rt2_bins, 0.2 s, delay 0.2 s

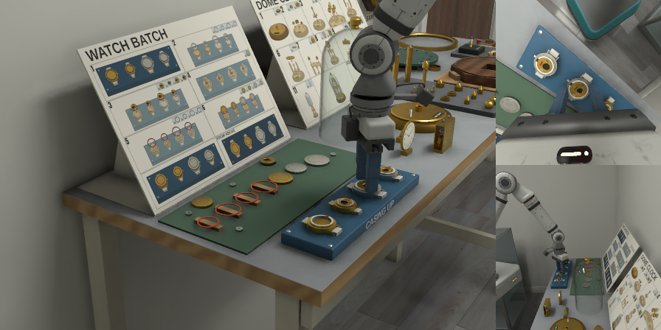R 413 259 48, -1 0 -100, -88 47 1, 40. Camera -326 1073 565, 73 -55 -41, -61 -80 -1

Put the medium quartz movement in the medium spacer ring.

0 151 132 132 128 128 109 168
